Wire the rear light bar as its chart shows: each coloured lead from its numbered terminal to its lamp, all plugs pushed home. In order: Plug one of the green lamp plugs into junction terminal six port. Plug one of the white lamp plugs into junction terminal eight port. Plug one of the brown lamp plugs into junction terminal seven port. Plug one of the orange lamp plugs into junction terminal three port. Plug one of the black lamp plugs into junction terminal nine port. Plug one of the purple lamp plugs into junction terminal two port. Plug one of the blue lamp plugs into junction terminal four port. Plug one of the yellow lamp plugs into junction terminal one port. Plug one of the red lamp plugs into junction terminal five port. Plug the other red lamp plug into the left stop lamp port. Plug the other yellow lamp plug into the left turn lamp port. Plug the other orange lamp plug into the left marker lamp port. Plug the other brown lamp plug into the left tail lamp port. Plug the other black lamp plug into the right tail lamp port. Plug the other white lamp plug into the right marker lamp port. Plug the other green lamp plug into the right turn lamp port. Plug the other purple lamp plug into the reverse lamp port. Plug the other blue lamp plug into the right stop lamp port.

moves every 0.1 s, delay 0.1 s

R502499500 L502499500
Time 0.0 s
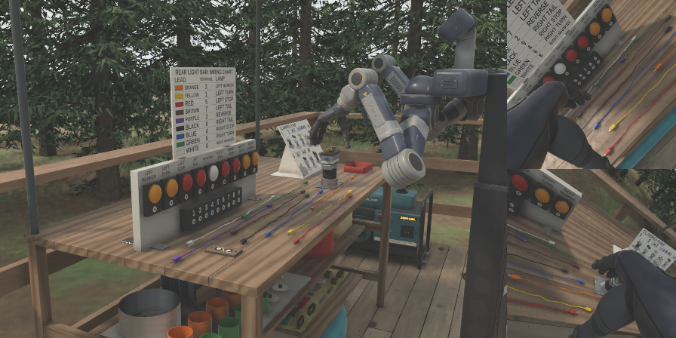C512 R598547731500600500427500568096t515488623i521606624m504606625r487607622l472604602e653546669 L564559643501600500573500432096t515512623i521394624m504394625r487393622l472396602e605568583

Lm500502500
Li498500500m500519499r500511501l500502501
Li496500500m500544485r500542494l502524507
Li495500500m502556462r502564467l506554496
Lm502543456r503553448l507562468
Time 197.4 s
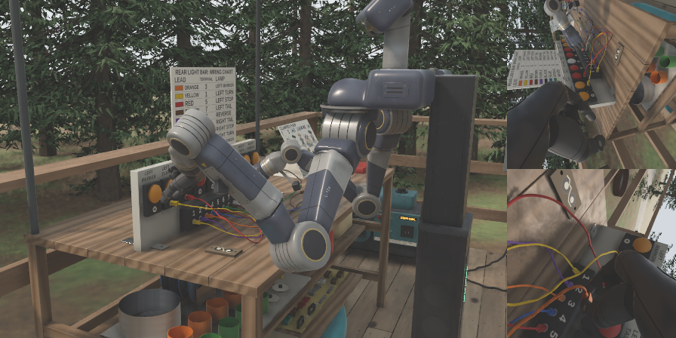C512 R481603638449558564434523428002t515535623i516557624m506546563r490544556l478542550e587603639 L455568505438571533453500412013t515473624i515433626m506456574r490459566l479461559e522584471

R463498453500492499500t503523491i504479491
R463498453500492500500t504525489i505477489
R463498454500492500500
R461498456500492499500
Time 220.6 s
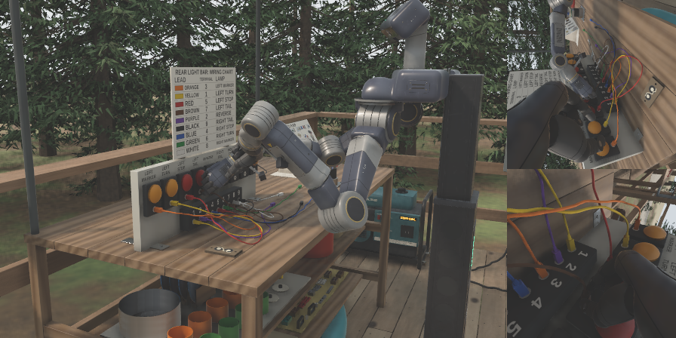C512 R458606667437559551456526414000t517536623i517557624m507545562r490543556l478542551e571574690 L486567564437571533453500412013t515473624i515433626m506456574r490459566l479461559e553584530

R496500506
R496499507
R495499507
R494500508
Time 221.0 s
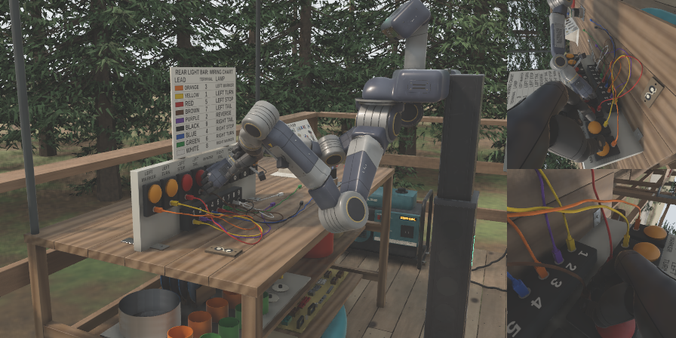C512 R458606667437560550456526414000t517536623i517557624m507545562r490543556l478542551e571573690 L487567564437571533453500412013t515473624i515433626m506456574r490459566l479461559e553584530

R494500508
R495500507
hold
hold
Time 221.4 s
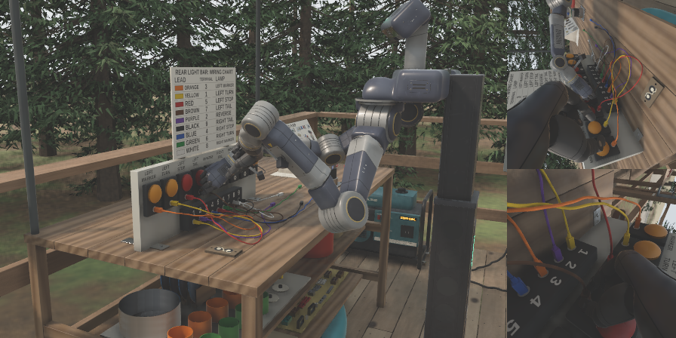C512 R457606667437560550456526414000t517536623i517557624m507545562r490543556l478542551e570573690 L487567564437571533453500412013t515473624i515433626m506456574r490459566l479461559e553584530

hold
R499499503t500520492i502480491
R501499501t500507498i501493498
R502500500t500499500i498501500
Rt500498500i491503500
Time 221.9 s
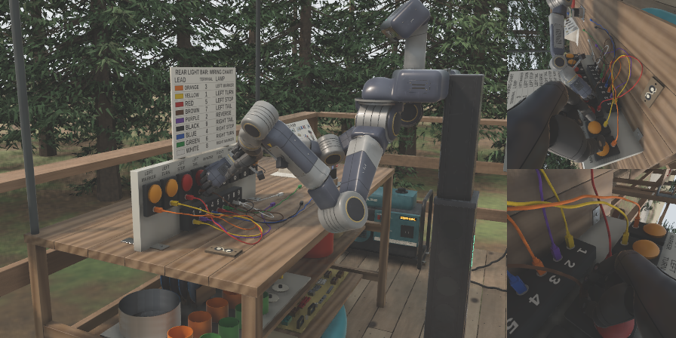C512 R457605668437559551456526414001t517536623i524558625m507545562r490543556l478542551e571573690 L486568564438571533453500412013t515473624i515433626m506456574r490459566l479461559e553584530

R502500500t501496500i497503499
Rt501496500i499503500
Rt499494500i498506500m500499505r500498504l500498504
Ri497504501m500499506l500499503
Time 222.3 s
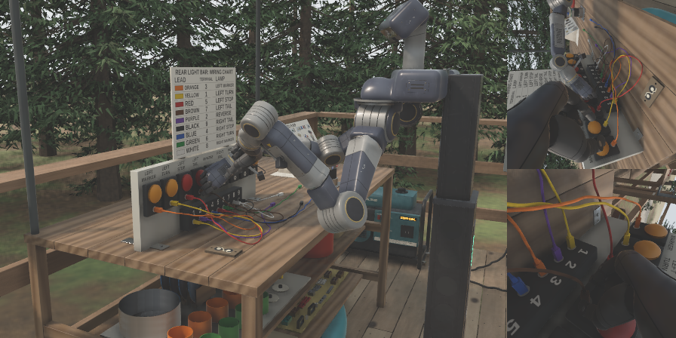C512 R457606667437559551456526414007t517531624i518562625m507545563r490543556l478542551e571573690 L486568564438571533453500412013t515473624i515433626m506456574r490459566l479461559e553584530

Rt498497501m499500507r500498507l501498506
Ri499501500m499500506r500500504
R502499500m500500502r500500502l500500503
Rm500500502r500500502l500500502
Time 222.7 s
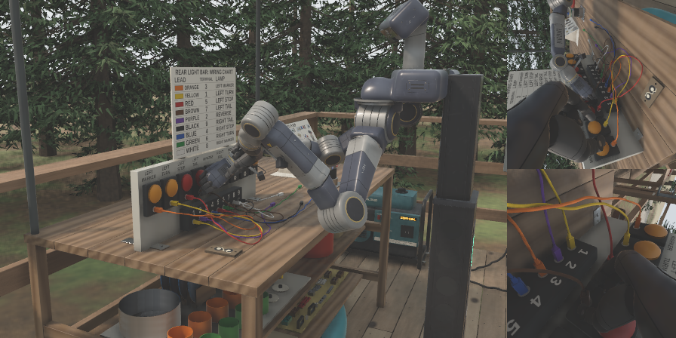C512 R457606667437559551456526414013t515527625i516566625m506544571r490541562l478540557e571574690 L486568564438571533453500412013t515473624i515433626m506456574r490459566l479461559e553584530

R502499500m500500502r500500502l500500502
Rm500500503
Rr500500502
Rm500500502l501500501
R503498500r500499501
R506497499499500500500r500499501
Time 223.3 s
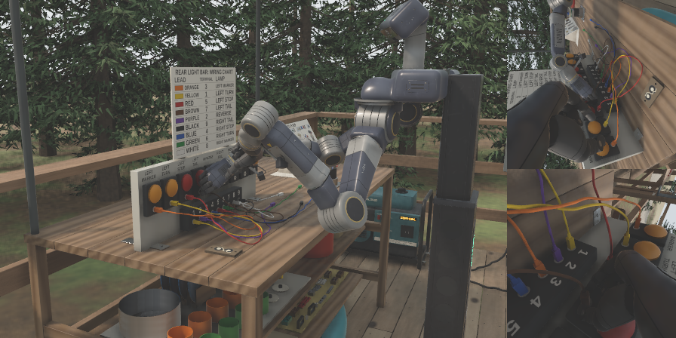C512 R458605667437559551456526414012t515527625i516566625m506544574r490541566l479539559e571574690 L486568564438571533453500412013t515473624i515433626m506456574r490459566l479461559e553584530

R509494497
R513489495
R518486492499502501500e505504507
R524485489498506501500
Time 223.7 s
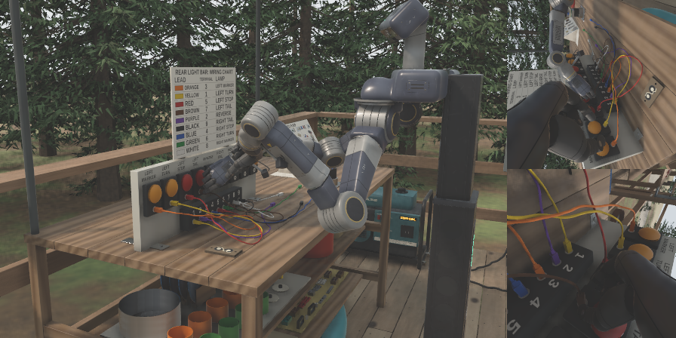C512 R462601664438560550455525414012t515527625i516566625m506544574r490540566l479540560e573576693 L486568564438571533453500412013t515473624i515433626m506456574r490459566l479461559e553584530

R533488495497510501500
R544491508496514501500
R549495523495517501500
R548499532495517501500
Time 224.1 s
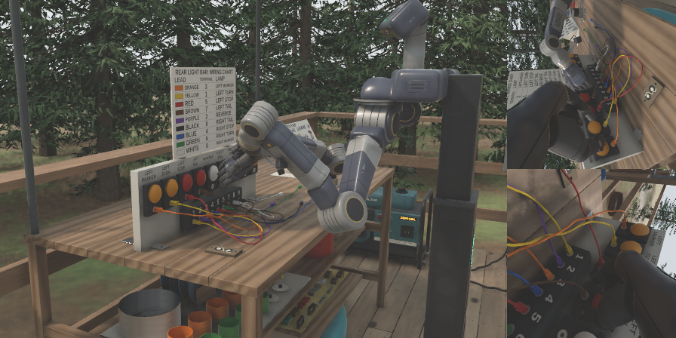C512 R480598667447562558439519423012t515527625i516566625m506544574r490540566l479540560e583585697 L486568564438571533453500412013t515473624i515433626m506456574r490459566l479461559e553584530

R546501537495517501500
R545502539495517501500
R545502540495518501500
R545502540495518500500
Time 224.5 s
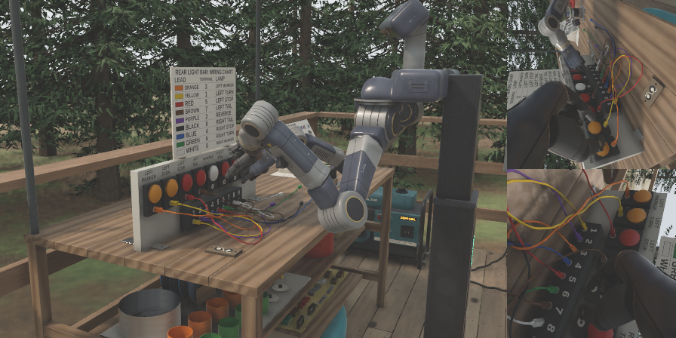C512 R500599684461566564421511440012t515527625i516566625m506544574r490540566l479540560e599597699 L486568564438571533453500412013t515473624i515433626m506456574r490459566l479461559e553584530

R545502539495517500500
R546503540495517501500
R546503540495517501500
R545503540495518500500
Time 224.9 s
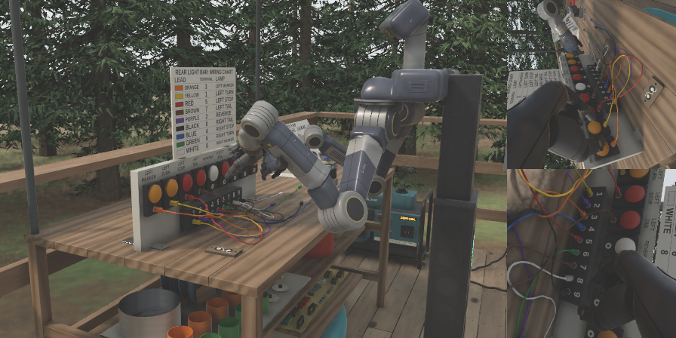C512 R522600702478572566407505463012t515527625i516566625m506544574r490540566l479540560e616605694 L486567564438571533453500412013t515473624i515433626m506456574r490459566l479461559e553584530

R544505541496518500500
R542509542496517501500
R539515543495517501500
R534522543495517501500
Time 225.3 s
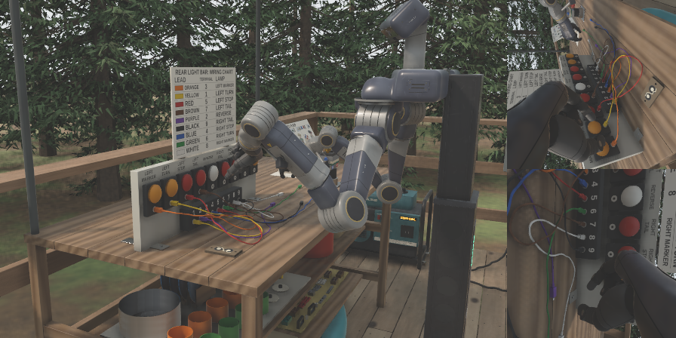C512 R538604718491576565401502485012t515527625i516566625m506544574r490540566l479540560e629609683 L486568564438571533453500412013t515473624i515433626m506456574r490459566l479461559e553584530

R528527541495516501500
R522530538495515501500
R516527532496512501500
R512521524498509500500
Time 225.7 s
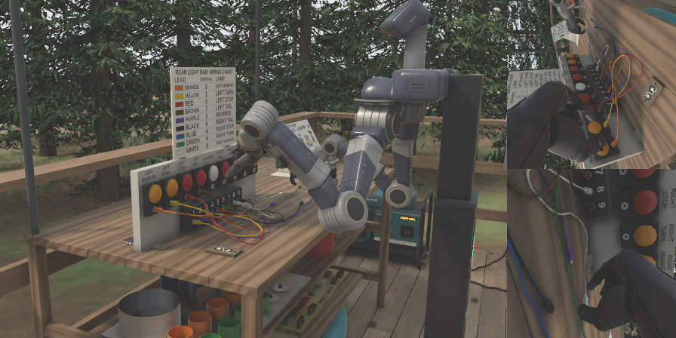C512 R549616734504580559400500507012t515527625i516566625m506544574r490540566l479540560e634610676 L486568564438571533453500412013t515473624i515433626m506456574r490459566l479461559e553584530

R508513514499506500500
R504505506
hold
hold
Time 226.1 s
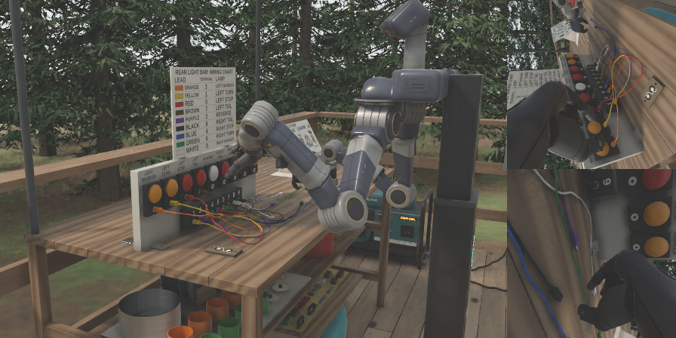C512 R550619738507581558401500512012t515527625i516566625m506544574r490540566l479540560e634610675 L486568564438571533453500412013t515473624i515433626m506456574r490459566l479461559e553584530

hold
hold
hold
R500500500
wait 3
R502510501507502499500
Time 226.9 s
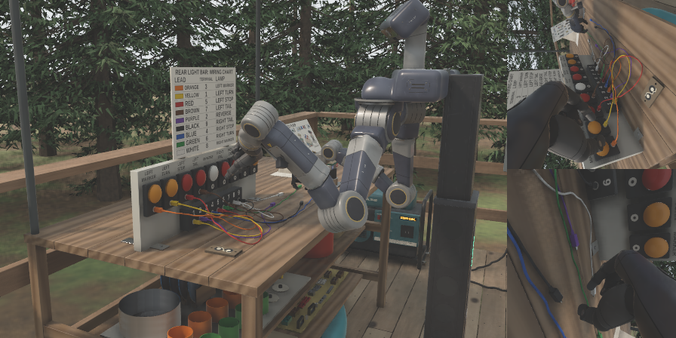C512 R550620738507581558401500512012t515527625i516566625m506544574r490540566l479540560e634610675 L486568564438571533453500412013t515473624i515433626m506456574r490459566l479461559e553584530

R502519501513504498500
R501522499516504498500
R501522498516503498500
R501522498511502499500
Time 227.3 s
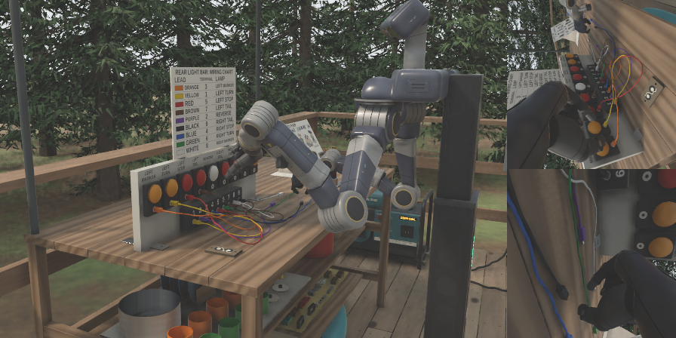C512 R551628738514566574402500518012t515527625i516566625m506544574r490540566l479540560e638610667 L486568564438571533453500412013t515473624i515433626m506456574r490459566l479461559e553584530

R501521500506501500500t500503500i500497500
R501518501503500500500t500504499
R501514500t500509498i500493498m500500498r500500498l500500498
R502507500t500501500i500499500m499500500r500501500l500499500
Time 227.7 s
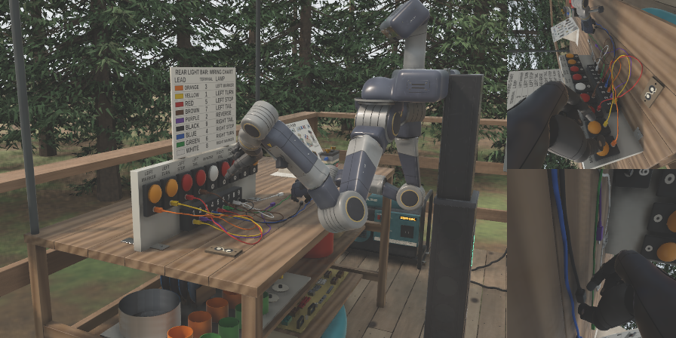C512 R550636738514562577402500518007t515531624i516563625m506544574r490540566l479540559e640610664 L486568564438571533453500412013t515473624i515433626m506456574r490459566l479461559e553584530

Rt501505499i501496499m500500499r500500499l500500499
R501501501t502499501i500502501m500500501r500500501l500500501
Rt502502500i500498500m501500500r499500500
Rt502507498i500494498m500500497r500500498l500500498
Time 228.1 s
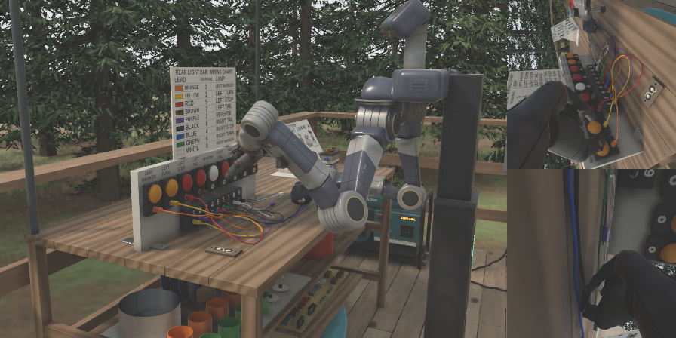C512 R550636738514562578402500518005t513532624i516562625m506543574r490540566l479539559e640609664 L486568564437571533453500412013t515473624i515433626m506456574r490459566l479461559e553584530

Rt503513496i501488496r500500497
Rt503513496i501489496m500500497l501500497
Rm500500497r500500497l501501498
Rm500500497r500500497l501501498
